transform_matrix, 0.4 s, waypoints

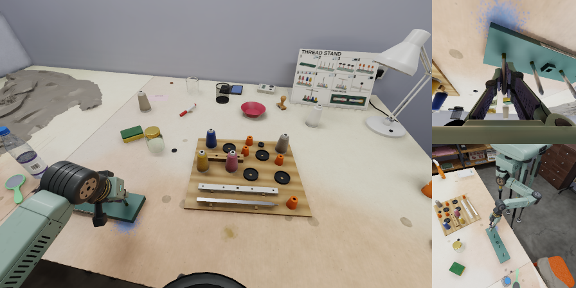R 612 229 827, 46 0 -89, 0 100 1, 7. Base. Camera 238 -12 1346, 73 -11 -67, -15 -99 0
matrix: -0.886 0.003 0.464 0.612 0.005 1.000 0.004 0.229 -0.464 0.005 -0.886 0.827; gripper: 0.007
base: 0.000 0.000 0.000

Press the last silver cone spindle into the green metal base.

matrix: -0.886 0.003 0.463 0.612 0.005 1.000 0.004 0.229 -0.463 0.006 -0.886 0.815; gripper: 0.000
